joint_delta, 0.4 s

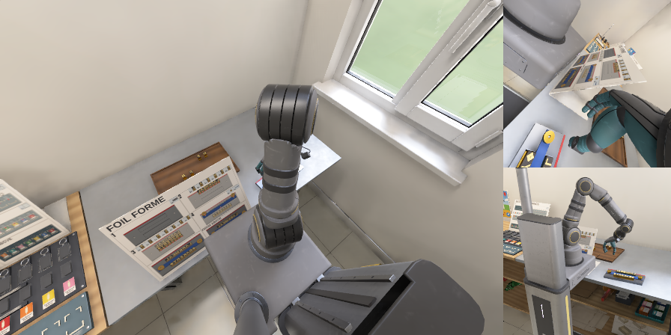R joints 21 17 -33 127 37 72 -156, 264 -146 164, 0 0 -100, 19 98 0, 45, tips 12 10 104, 20 68 105, 5 68 105. Torso joints 587. Base. Head -34 58. Camera -4 119 765, 44 -30 -84, -57 -82 0

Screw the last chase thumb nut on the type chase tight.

done
